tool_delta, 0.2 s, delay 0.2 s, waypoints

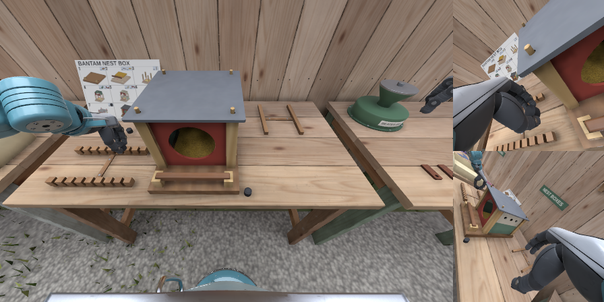R 397 163 216, -15 97 21, -55 -26 79, 65, tips 15 7 124, 23 87 125, 6 87 125. L -321 332 323, 1 100 0, 31 0 -95, 20, tips 15 -27 124, 24 -61 125, 6 -63 125. Base. Head 0 48. Camera 532, 0 74 67, 100 0 0

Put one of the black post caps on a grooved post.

R500500500501500501499t500500500i500500500m500500500 L504499404500500501486t501491498i499505499m500504499 B500500500
